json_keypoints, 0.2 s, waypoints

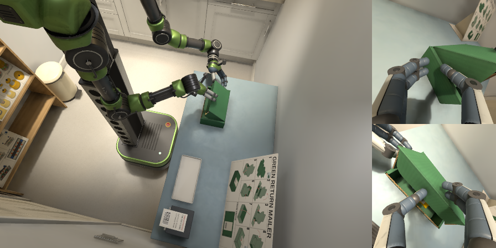R 474 24 1047, 67 19 -72, 68 -56 48, 31, tips 0 -22 143, 12 23 145, -12 29 146. L 521 155 972, 58 -68 -46, -51 -73 44, 22, tips 0 21 145, 12 -18 147, -12 -18 146. Base. Camera 475 -634 2105, -8 40 -91, 97 22 1
{"right": {"points": [394.4, 1.7, 1134.0, 456.9, 38.6, 1035.1, 491.6, 9.7, 1059.6], "thumb": [0.0, -22.4, 143.1], "index": [11.5, 23.4, 145.3], "middle": [-11.5, 28.8, 146.2]}, "left": {"points": [452.2, 236.4, 1027.1, 510.5, 139.7, 981.6, 532.0, 170.4, 963.1], "thumb": [0.0, 21.2, 145.5], "index": [11.5, -17.6, 146.7], "middle": [-11.5, -17.8, 146.5]}, "base": [0.0, 0.0, 0.000]}

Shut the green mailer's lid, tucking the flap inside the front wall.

{"right": {"points": [383.0, 12.3, 1115.8, 455.1, 41.7, 1020.5, 488.7, 13.6, 1052.8], "thumb": [0.0, -27.0, 145.1], "index": [11.5, 26.6, 146.3], "middle": [-11.5, 26.5, 146.2]}, "left": {"points": [450.2, 232.5, 1020.5, 511.9, 142.4, 969.0, 525.3, 161.9, 957.7], "thumb": [0.0, 16.5, 145.4], "index": [11.5, -16.9, 146.3], "middle": [-11.5, -17.2, 146.4]}, "base": [0.0, -0.1, 0.000]}
